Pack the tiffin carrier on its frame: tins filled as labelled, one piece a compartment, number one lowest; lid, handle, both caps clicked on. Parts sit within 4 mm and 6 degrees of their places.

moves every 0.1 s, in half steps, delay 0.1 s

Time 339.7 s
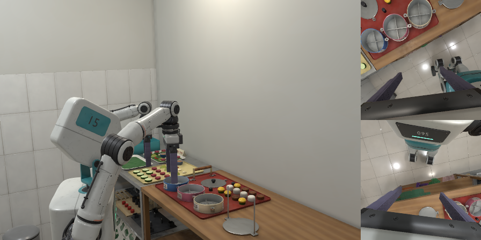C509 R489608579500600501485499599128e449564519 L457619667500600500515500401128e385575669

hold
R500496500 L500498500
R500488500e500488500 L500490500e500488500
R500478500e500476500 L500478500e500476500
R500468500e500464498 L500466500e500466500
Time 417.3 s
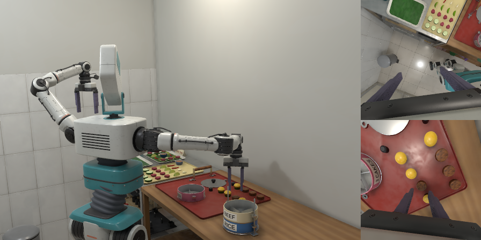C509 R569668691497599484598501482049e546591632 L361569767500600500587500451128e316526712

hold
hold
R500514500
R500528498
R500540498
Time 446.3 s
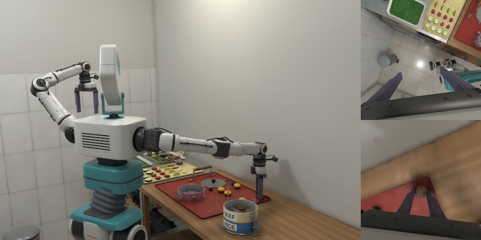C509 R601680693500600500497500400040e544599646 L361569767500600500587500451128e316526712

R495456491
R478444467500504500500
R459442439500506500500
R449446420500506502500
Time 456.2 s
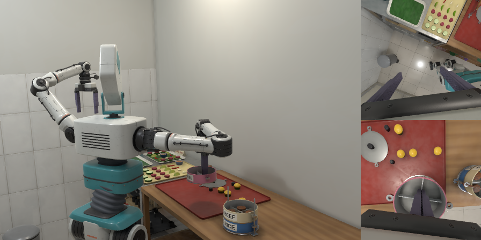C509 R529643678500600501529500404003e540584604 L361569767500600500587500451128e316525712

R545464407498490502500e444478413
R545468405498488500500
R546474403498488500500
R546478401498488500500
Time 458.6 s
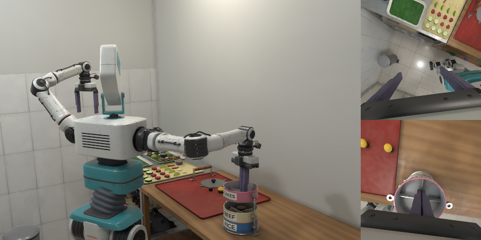C509 R567644619496600498550500414003e513577571 L361569767500600500587500451128e316526712

R500524498
R498530500
R498538500e502508500
R500534500
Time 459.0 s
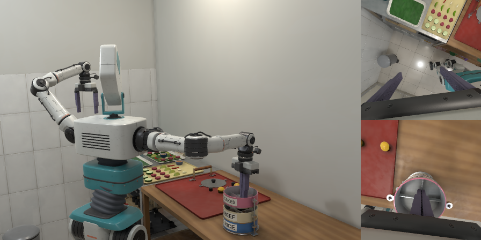C509 R567651619496600497550500414003e513577571 L361569767500600500587500451128e316526712

R502522500
R500510500
hold
R498500500
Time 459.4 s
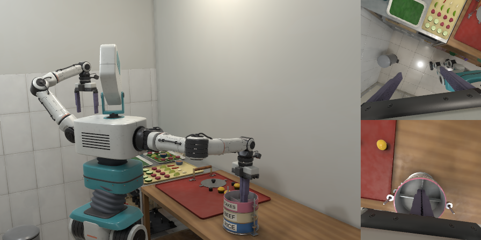C509 R567655619497600498550500414003e514578571 L361569767500600500587500451128e316525712

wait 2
R498500500500500500540
R500500500500500500540
R500500500500500500540
R500500500500500500540
R500500500500500500530
hold
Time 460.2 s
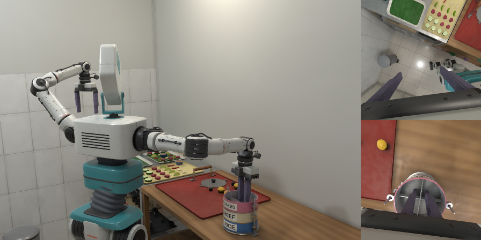C509 R567655619497600498550500414039e514577571 L361569767500600500587500451128e316525712

hold
hold
hold
hold
R500488500
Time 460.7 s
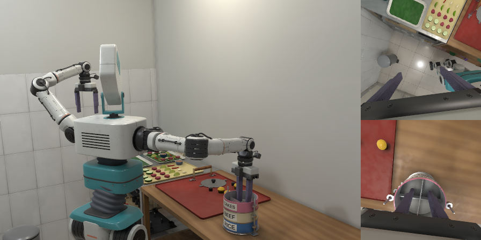C509 R567655619497600498550500414047e514577571 L361569767500600500587500451128e316525712

R500466500
R500440500
R500418500e500502500
R499422522500504502500
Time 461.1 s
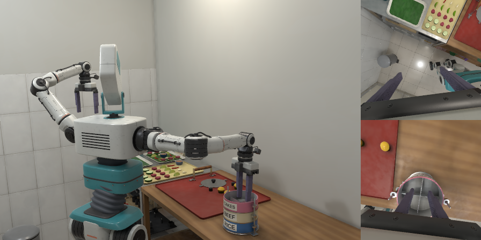C509 R567648619497600498550500414047e513577571 L361569767500600500587500451128e316525712

R497446560500512500500
R496476590498520500500
R496504606500524500500
R494522608500526498500
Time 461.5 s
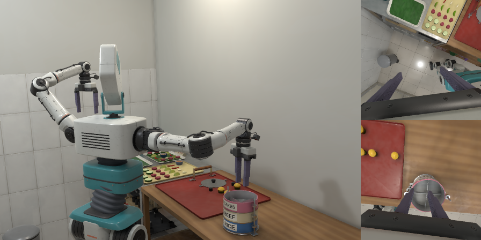C509 R566636631497600498543499410047e520577576 L361569767500600500587500451128e316525712

R494532606500526498500
R496536606500526498500
R496540604502528498500
R494542602502528498500
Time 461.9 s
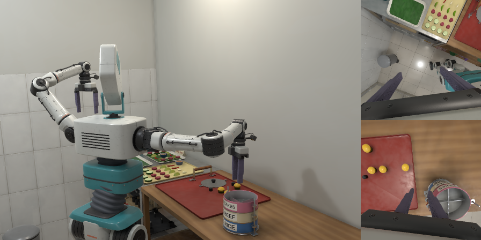C509 R565642654497600498524499403047e532580589 L361569767500600500587500451128e316525712

R494544600500526498500
R494546600500526496500
R494548600502526496500
R495548598502526498500
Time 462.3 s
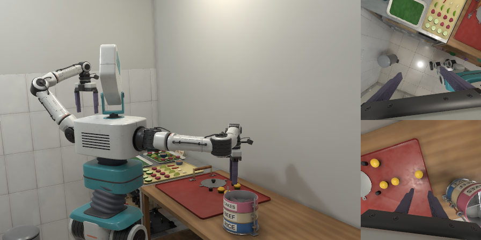C509 R563653680498600499501499400047e543587611 L361569767500600500587500451128e316525712

R495550596500526498500e520522587
R496548586500524496500e513518578
R498540572502518496500e507520565
R498534550502510498500
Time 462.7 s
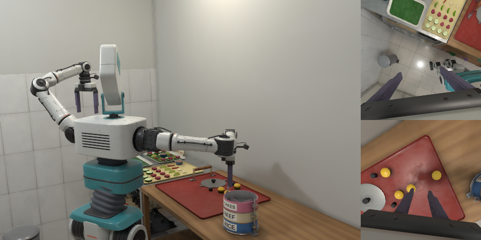C509 R562664699500600499483499402047e546592629 L361569767500600500587500451128e316525712

R498524532
R500514516
R499506506
hold
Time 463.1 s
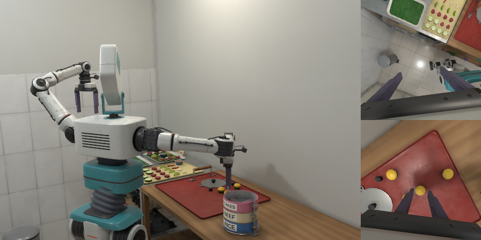C509 R562668706500600500480500402047e546594633 L361569767500600500587500451128e316525712

hold
hold
hold
R502512500
R502526500
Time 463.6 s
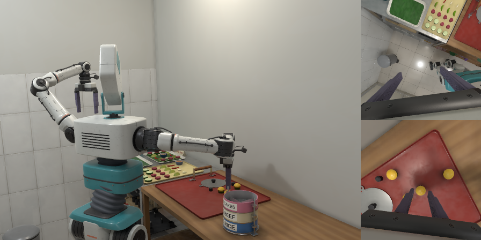C509 R562669706500600500480500402047e546595633 L361569767500600500587500451128e316525712

R500536500
R500538500
R500532500
R500522500
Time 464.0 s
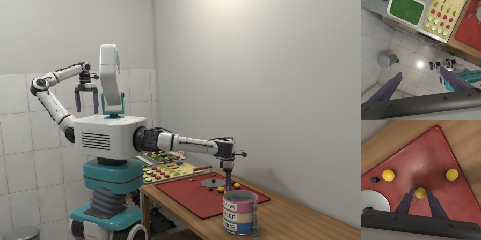C509 R562675706500600500480500402047e545596634 L361569767500600500587500451128e316525712

R500512500
hold
hold
hold
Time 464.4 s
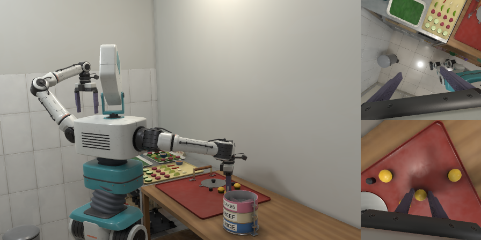C509 R562679706500600500480500402047e545598634 L361569767500600500587500451128e316525712

R500500500500502500491
hold
R500500500500500500500
hold
hold
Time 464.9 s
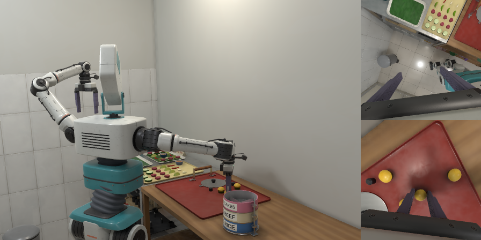C509 R562679706500600500480500402039e545598634 L361569767500600500587500451128e316525712

hold
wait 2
R500478498
R501454492
R505436470
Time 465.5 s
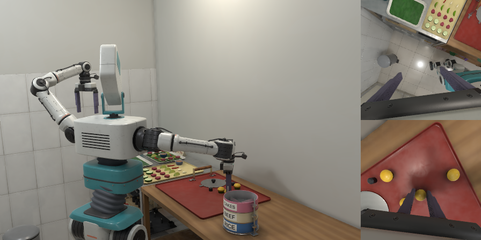C509 R562674705500600500480500402039e545596632 L361569767500600500587500451128e316525712

R508426445
R511428425500502502500
R512436417
R510446411
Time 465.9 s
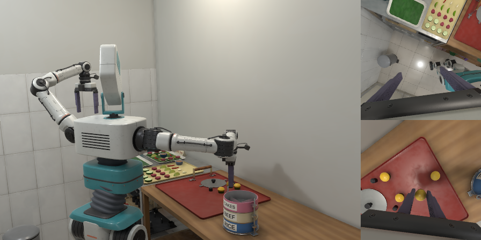C509 R564659690500600500479500402039e544589617 L361569767500600500587500451128e316525712

R513450407500502500500
R513454403
R513458403498502502500
R514462401498502502500
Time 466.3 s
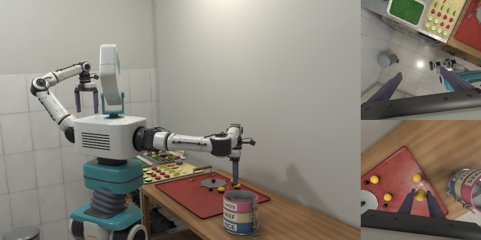C509 R567648669500600501477501403039e538583600 L361569767500600500587500451128e316525712

R514464401
R514466399500502500500e455482434
R514470399e453490438
R514474397498502500500
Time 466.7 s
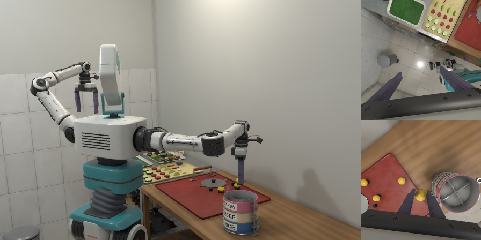C509 R570641647500600501476501403039e528579584 L361569767500600500587500451128e316525712

R514478397498502500500
R514482397500502502500
R514488401500502502500
R512500415498502500500
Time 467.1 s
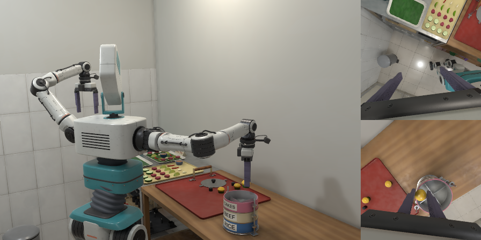C509 R573637624499600501475501403039e518576574 L361569767500600500587500451128e316525712

R510510435
R507518460
R502520480
R501512492e498510498
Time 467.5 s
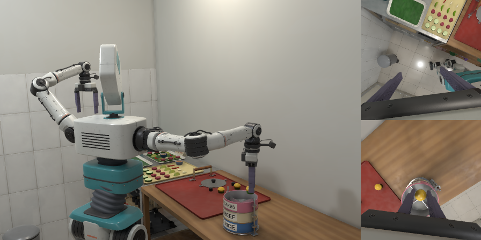C509 R575639614500600500475500403039e514575572 L361569767500600500587500451128e316525712

Re502510500
hold
hold
hold
R500518502
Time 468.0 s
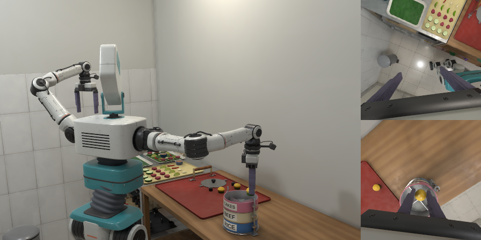C509 R575640614500600500474500403039e513577571 L361569767500600500587500451128e316525712

R500536502
R500546500
R498550500
R498542500
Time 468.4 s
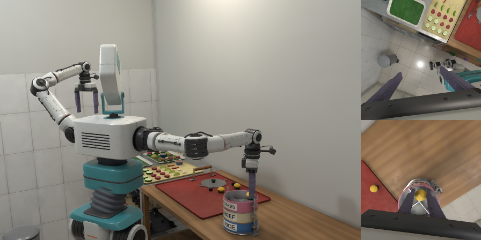C509 R575648614500600500474500403039e514577571 L361569767500600500587500451128e316525712

R500528500
R500514500
hold
hold
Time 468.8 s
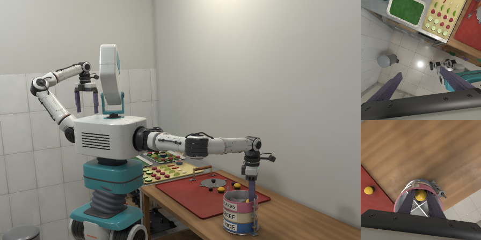C509 R575654614500600500474500403039e514577571 L361569767500600500587500451128e316525712

R500500500500500500504
hold
hold
hold
R500498500
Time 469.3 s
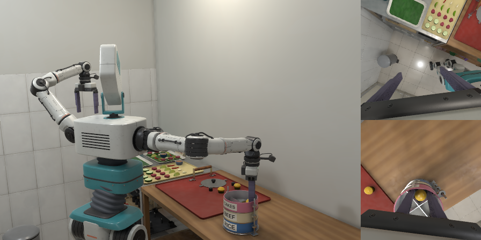C509 R575654614500600500474500403043e514577571 L361569767500600500587500451128e316525712

R498482502
R496462502
R494444501e496500498
R494436503e496502498
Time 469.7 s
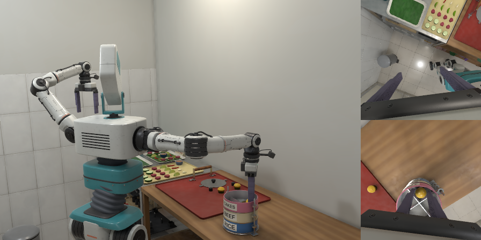C509 R574646614500600500474500403043e513576571 L361569767500600500587500451128e316525712

R494442513
R497456528
R500476556
R502492585
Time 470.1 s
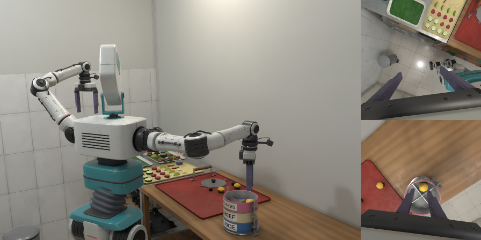C509 R573636619500600500474500403043e514576572 L361569767500600500587500451128e316525712

R503506599
R502516601
R503522599
R503526597
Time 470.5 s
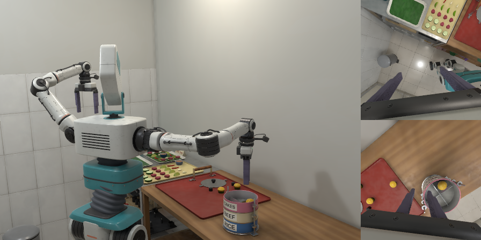C509 R573638640500600499474499403043e525577581 L361569767500600500587500451128e316525712

R503532597
R501540595
R502546591
R502554585
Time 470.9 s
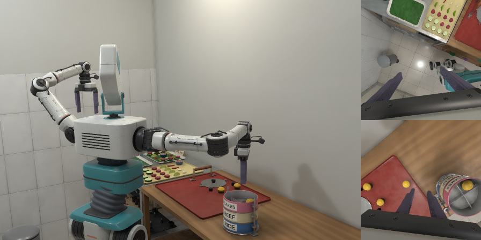C509 R574647664499600499474499403043e538583599 L361569767500600500587500451128e316525712

R501562575
R501568563
R501564542
R501556526
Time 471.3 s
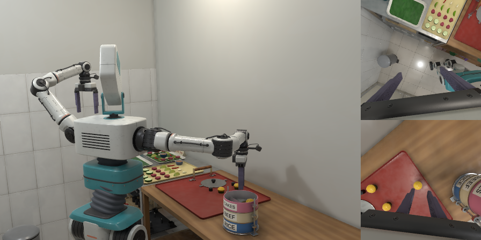C509 R574660677499600499474499403043e542587608 L361569767500600500587500451128e316526712

R501542512e503502508
R500528504
R502512500
hold
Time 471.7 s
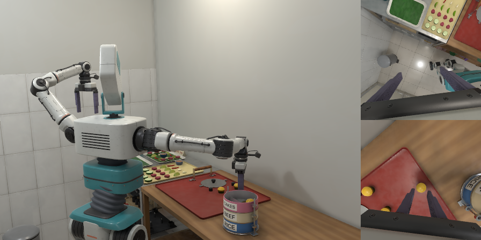C509 R574668679500600500474500403043e543589612 L361569767500600500587500451128e316525712

hold
hold
hold
R500512500500500500505
R500524500
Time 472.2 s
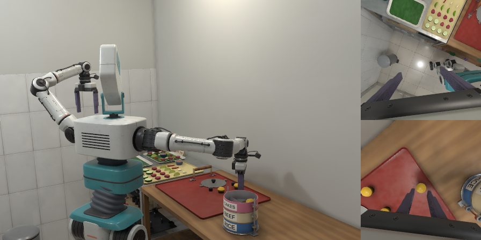C509 R574669679500600500474500403043e543589612 L361569767500600500587500451128e316525712

R500536500
R500538500
R500532500
R500522500
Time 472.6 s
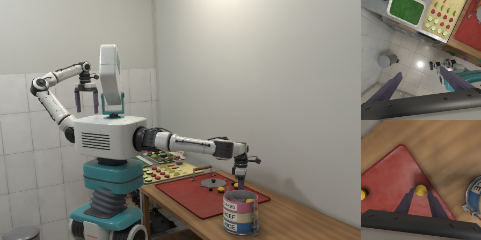C509 R574676679500600500474500403048e543591613 L361569767500600500587500451128e316525712

R500512500
hold
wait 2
R500498500500500500491
hold
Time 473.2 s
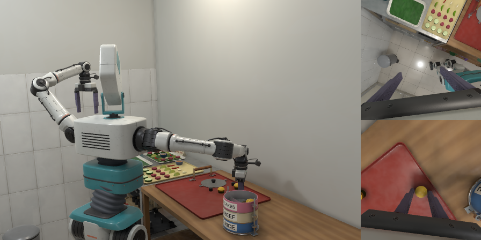C509 R574678679500600500474500403048e543592614 L361569767500600500587500451128e316525712

R500500500
hold
hold
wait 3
R500478498
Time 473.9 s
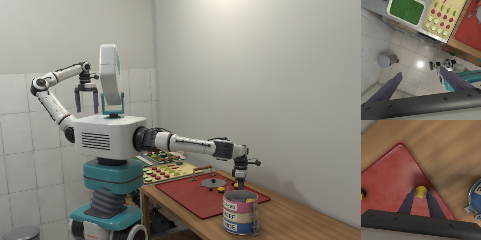C509 R574678679500600500474500403039e543592614 L361569767500600500587500451128e316525712

R500454496
R498428486
R495410471
R492408451
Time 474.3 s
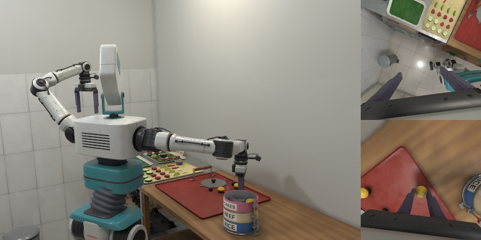C509 R574669678500600500475500403039e542589611 L361569767500600500587500451128e316525712

R488416434
R483426423
R477436417
R472444412
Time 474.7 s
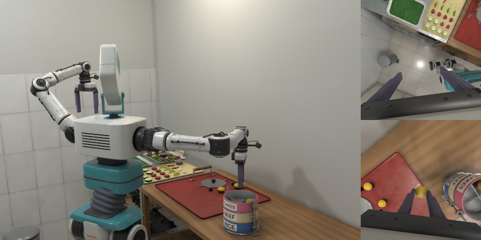C509 R571649662500600500474500403039e534581593 L361569767500600500587500451128e316525712

R468452410e444484425
R462460407
R458468407
R454476408
